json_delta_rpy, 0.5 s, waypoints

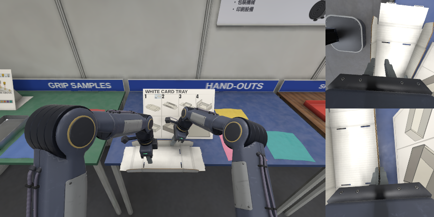R 628 -55 835, 0 35 -94, 100 0 0, 2. L 488 59 893, -1 -9 -100, 100 0 -2, 28. Base. Camera 61 0 1511, 80 0 -61, 0 -100 0

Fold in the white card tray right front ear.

{"right": {"position": {"x": 0.0, "y": 0.4, "z": -0.8}, "rotation": {"roll": 0.0, "pitch": -0.1, "yaw": 0.0}, "grip": 0.00}, "left": {"position": {"x": 43.3, "y": 71.3, "z": 4.8}, "rotation": {"roll": -8.1, "pitch": -0.7, "yaw": 0.0}, "grip": 0.12}, "base": {"forward": -0.1, "left": 0.0, "turn_left": 0.0}}
